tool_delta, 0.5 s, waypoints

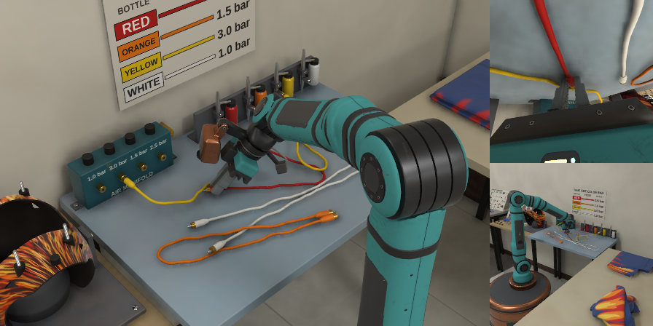R -75 976 1138, -60 80 -7, 11 0 -99, 13. Camera 992, -1 62 78, 100 1 0

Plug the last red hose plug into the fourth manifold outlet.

R504501495499500499487
